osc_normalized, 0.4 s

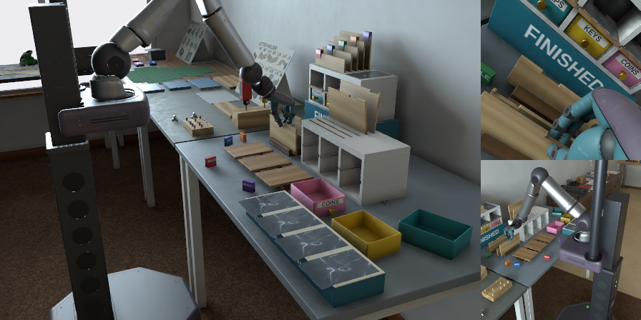R 643 27 102, 7 0 -100, 100 0 7, 1, tips 15 37 123, 23 54 125, 7 54 125, -10 40 63, -21 39 57. Base. Camera -107 -1519 630, 33 87 -36, 93 -36 -3

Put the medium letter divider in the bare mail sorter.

[0.006, -0.006, 0.443, -0.002, -0.018, 0.000, 1.00, 0.000, 0.000, 0.000, 0.000, 0.000, 0.000, -0.004, -0.015, -0.007, 0.001, -0.001, -0.025, -0.004, 0.000, -0.010, 0.000, 0.000, 0.000]
